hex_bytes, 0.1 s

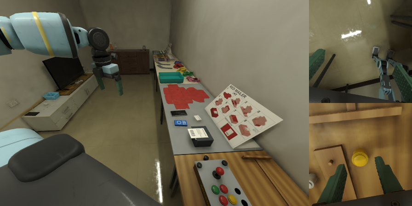R 616 574 -14, 0 100 -8, 99 0 10, 46. L -209 242 438, 0 100 0, 89 0 -45, 110. Base. Camera 652, 0 59 81, 100 0 0

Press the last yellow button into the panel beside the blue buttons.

7FC803801800800800940800800800800800800000800800800
